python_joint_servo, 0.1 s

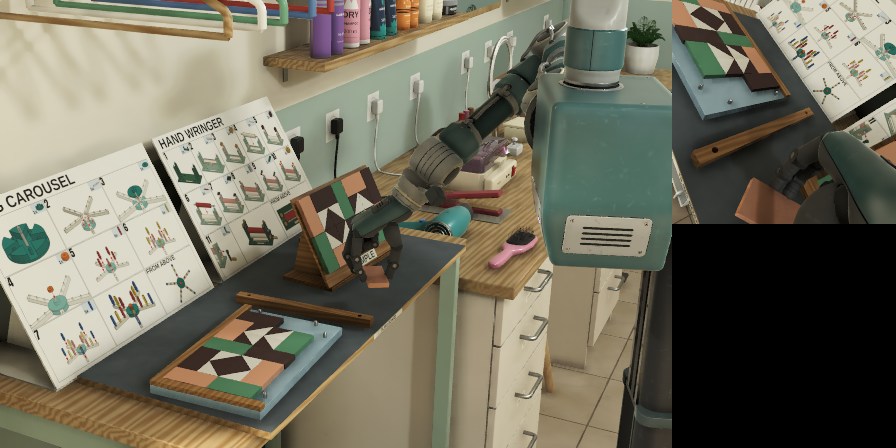R joints 54 101 -91 134 31 -29 54, 346 -310 953, 2 1 -100, 98 21 2, 31, tips 15 17 124, 24 62 126, 6 63 125, -10 41 57, -22 41 52. Torso joints 788. Base. Camera 245 1249 1609, 10 -93 -34, -99 -11 1
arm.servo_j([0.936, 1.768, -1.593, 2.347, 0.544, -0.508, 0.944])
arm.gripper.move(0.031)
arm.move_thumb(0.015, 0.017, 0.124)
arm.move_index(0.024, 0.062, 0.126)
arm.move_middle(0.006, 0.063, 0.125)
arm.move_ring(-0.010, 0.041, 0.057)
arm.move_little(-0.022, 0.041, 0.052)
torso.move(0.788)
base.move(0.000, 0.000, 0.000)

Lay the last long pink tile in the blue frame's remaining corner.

arm.servo_j([0.876, 1.700, -1.480, 2.311, 0.762, -0.477, 0.649])
arm.gripper.move(0.016)
arm.move_thumb(0.016, 0.032, 0.122)
arm.move_index(0.023, 0.054, 0.123)
arm.move_middle(0.005, 0.057, 0.123)
arm.move_little(-0.021, 0.042, 0.051)
